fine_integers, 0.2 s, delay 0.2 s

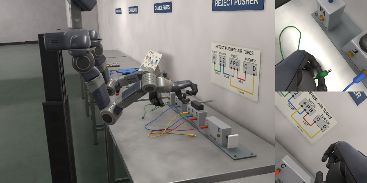R 590 -282 228, 61 1 -79, 75 31 59, 14, tips 17 26 106, 17 67 107, 6 44 75, -10 40 66, -22 39 59. L 499 186 44, 35 -51 -79, 1 -84 55, 0, tips 17 -35 106, 19 -55 109, 7 -45 63, -10 -43 56, -22 -42 51. Base. Camera 293 -1635 631, 3 97 -25, 100 -4 -4
58974,-28176,22814,14989,20740,5212,1420,1677,2630,10645,1721,6749,10735,621,4352,7450,-998,4014,6625,-2170,3898,5926,49887,18578,4393,25290,1511,4546,0,1720,-3537,10550,1866,-5543,10856,673,-4506,6264,-993,-4301,5581,-2180,-4183,5078,0,0,0

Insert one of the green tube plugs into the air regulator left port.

59037,-28161,22781,14990,20745,5204,1418,1688,2649,10584,1672,6754,10733,616,4367,7491,-970,4035,6604,-2143,3894,5961,52205,19243,4481,25163,2850,2213,0,2124,-5866,8995,2511,-3002,8769,674,-4508,6256,-1006,-4326,5569,-2140,-4184,5068,2,-8,2
